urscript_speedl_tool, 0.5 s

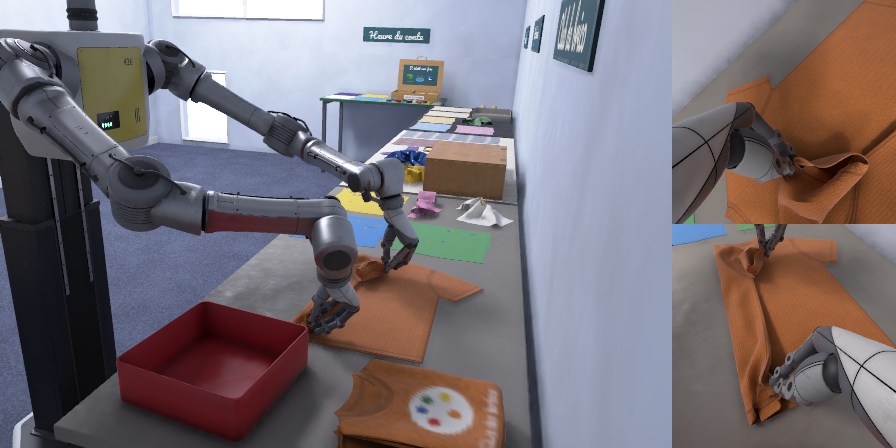R -27 547 977, -55 82 17, 76 41 50, 0, tips 19 51 133, 27 57 136, 5 51 134, -11 51 132. L 148 548 1271, -33 94 10, -82 -33 47, 0, tips 18 -46 135, 27 -56 136, 3 -53 136, -11 -51 131. Base. Camera 586, 1 33 94, 100 -3 0

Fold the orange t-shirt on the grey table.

speedl(in_tool([0.001, 0.004, -0.012, 0.00, 0.00, 0.00]), a=5) # right
rq_move(181) # right
set_thumb([-0.016, -0.114, 0.034]) # right
set_index([0.013, 0.081, 0.019]) # right
set_middle([0.002, 0.069, 0.011]) # right
set_ring([0.000, 0.054, 0.000]) # right
speedl(in_tool([-0.001, -0.007, -0.010, 0.00, 0.00, 0.00]), a=5) # left
rq_move(185) # left
set_thumb([-0.015, 0.109, 0.035]) # left
set_index([0.011, -0.086, 0.020]) # left
set_middle([0.003, -0.070, 0.011]) # left
set_ring([0.000, -0.052, 0.000]) # left
set_base([0.000, 0.000, 0.000])
